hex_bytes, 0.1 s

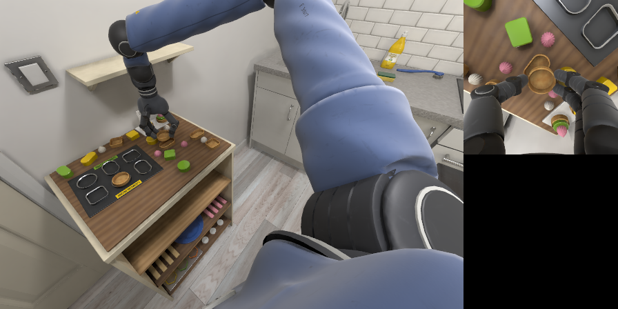R -291 496 617, 1 100 2, -100 0 8, 47, tips 0 -35 176, 15 34 178, -15 35 178. Base. Camera 565, 0 71 70, 100 0 0

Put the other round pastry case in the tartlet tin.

8FD8BA7EA7F980E79ECA5800800800800800800800800800800800800
